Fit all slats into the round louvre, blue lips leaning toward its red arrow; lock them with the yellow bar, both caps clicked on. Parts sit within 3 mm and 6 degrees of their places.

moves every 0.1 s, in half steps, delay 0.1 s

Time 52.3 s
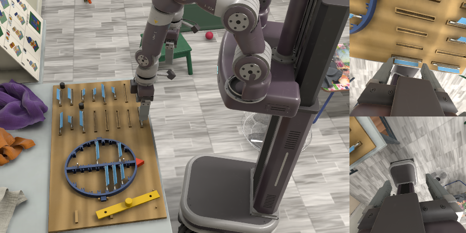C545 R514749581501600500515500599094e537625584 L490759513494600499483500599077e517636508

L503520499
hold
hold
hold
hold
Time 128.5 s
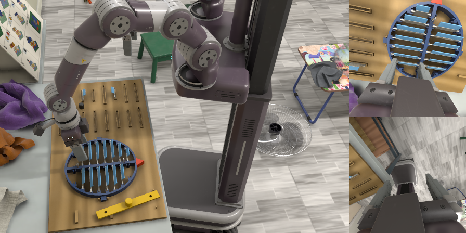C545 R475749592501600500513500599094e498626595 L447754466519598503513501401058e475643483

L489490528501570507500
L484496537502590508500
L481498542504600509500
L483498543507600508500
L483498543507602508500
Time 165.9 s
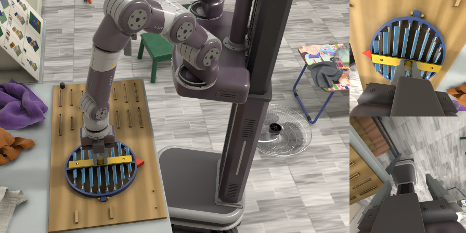C545 R475749592501600500513500599094e498625595 L461756456500600502402500482020e483635472

L502508501
L502508501
L502508501
L502506501
L502502501
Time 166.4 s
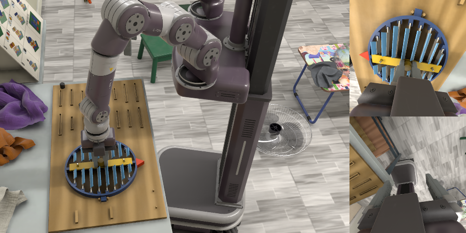C545 R475749592501600500513500599094e498625595 L461759456500600502402500482020e482637471

L501500503
hold
hold
hold
L502500501500500500511
hold
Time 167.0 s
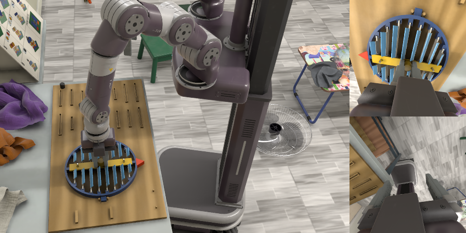C545 R475749592501600500513500599094e498625595 L461759457500600502402500482020e482637471

hold
hold
L503496502
hold
hold
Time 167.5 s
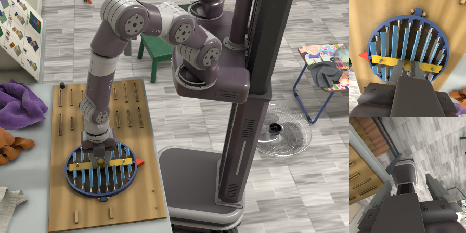C545 R475749592501600500513500599094e498625595 L461759457500600502402500482031e482637471

hold
L502488501500500500497
L502476501
L501464503
L500460509
L492468530
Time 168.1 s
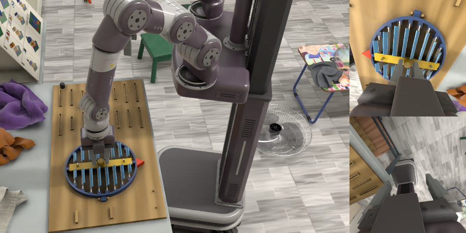C545 R475749592501600500513500599094e498625595 L461754457500600502402500482028e485632473

L481480554
L469490583
L459494608
L455496619499500502500
L457498620
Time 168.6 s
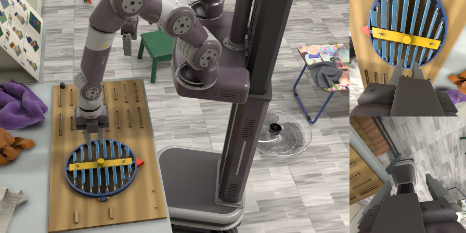C545 R475749592501600500513500599094e498625595 L453750477500600501402501482028e479630490

L457498620500500500500
L454500621
L455500619
L458502614
L466510593
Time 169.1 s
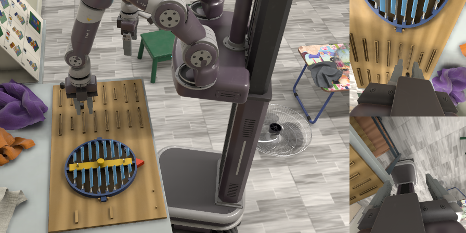C545 R475749592501600500513500599094e498625595 L440750512501600499402501482028e473632511

L475518569
L486524540
L495524518
L498516503
L500508500
